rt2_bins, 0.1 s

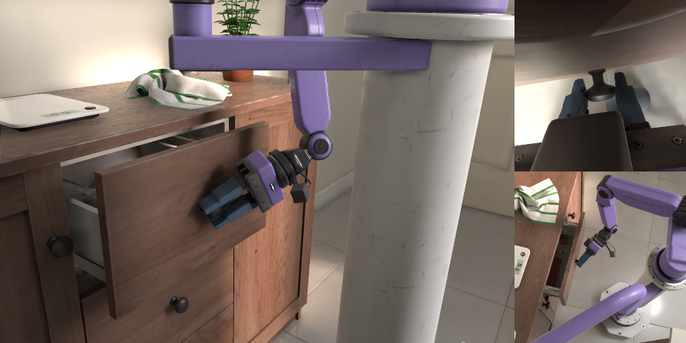R 264 198 658, -19 86 -47, 37 -38 -85, 34. Camera -417 238 980, 93 -16 -34, -16 -99 2

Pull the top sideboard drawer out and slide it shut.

0 124 124 128 128 128 128 255
